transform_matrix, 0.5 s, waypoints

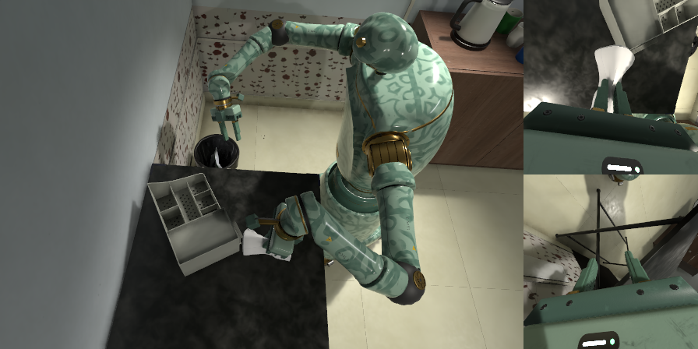R 564 -43 754, -27 54 -80, -82 30 48, 50. L 427 456 996, 27 -5 -96, -16 -99 0, 10. Camera 479 744 1795, -3 -52 -86, -100 -4 6
right matrix: -0.500 -0.824 -0.266 0.564 -0.783 0.300 0.545 -0.043 -0.369 0.481 -0.795 0.754; gripper: 0.050
left matrix: 0.949 -0.163 0.269 0.427 -0.156 -0.987 -0.048 0.456 0.274 0.004 -0.962 0.996; gripper: 0.010

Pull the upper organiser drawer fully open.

right matrix: -0.784 -0.596 -0.173 0.489 -0.341 0.180 0.923 0.065 -0.519 0.782 -0.345 0.838
left matrix: 0.950 -0.160 0.270 0.427 -0.153 -0.987 -0.046 0.456 0.274 0.003 -0.962 0.996; gripper: 0.005
